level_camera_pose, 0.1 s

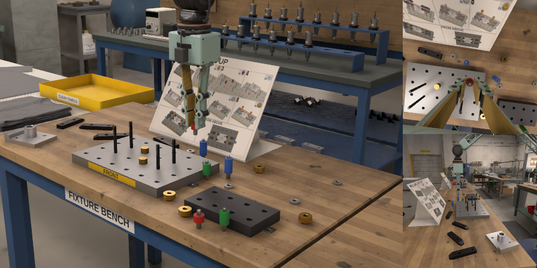R -12 440 1442, 2 100 1, 74 -1 -67, 22. Camera 1436, 0 32 95, 100 -1 0
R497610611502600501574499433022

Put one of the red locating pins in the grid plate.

R484611611500600500574500433002
